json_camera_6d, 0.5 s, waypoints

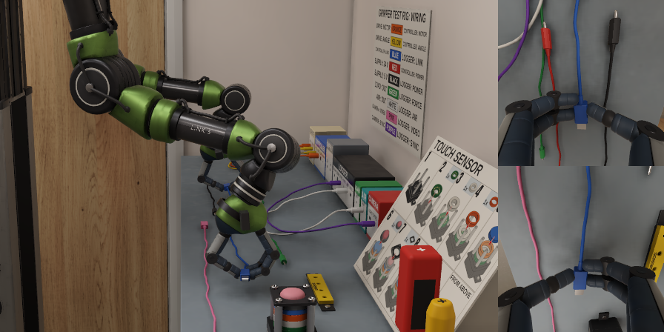R -6 199 1296, 7 98 21, 98 -10 15, 10, tips 0 -16 128, 12 10 130, -12 12 130. L -53 63 1841, 21 95 22, -98 20 6, 10, tips 0 15 127, 12 -11 130, -12 -13 130. Base. Camera 527, 1 -97 -23
{"right": {"position": [-0.006, 0.199, 1.296], "rotation": [-0.167, -0.196, 0.966, 0.984, -0.100, 0.150], "gripper": 0.010, "thumb": [0.000, -0.016, 0.128], "index": [0.012, 0.010, 0.130], "middle": [-0.012, 0.012, 0.130]}, "left": {"position": [-0.053, 0.063, 1.841], "rotation": [-0.009, 0.225, -0.974, -0.977, 0.204, 0.056], "gripper": 0.010, "thumb": [0.000, 0.015, 0.127], "index": [0.012, -0.011, 0.130], "middle": [-0.012, -0.013, 0.130]}, "base": [0.000, 0.000, 0.000]}

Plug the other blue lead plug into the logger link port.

{"right": {"position": [0.020, 0.078, 1.330], "rotation": [-0.532, 0.001, 0.847, 0.791, -0.358, 0.497], "gripper": 0.000, "thumb": [0.000, -0.006, 0.123], "index": [0.012, 0.002, 0.126], "middle": [-0.012, 0.002, 0.125]}, "left": {"position": [-0.006, -0.038, 1.788], "rotation": [-0.458, 0.347, -0.818, -0.765, 0.315, 0.562], "gripper": 0.000, "thumb": [0.000, 0.005, 0.122], "index": [0.012, -0.003, 0.126], "middle": [-0.012, -0.003, 0.125]}, "base": [0.000, 0.000, 0.000]}
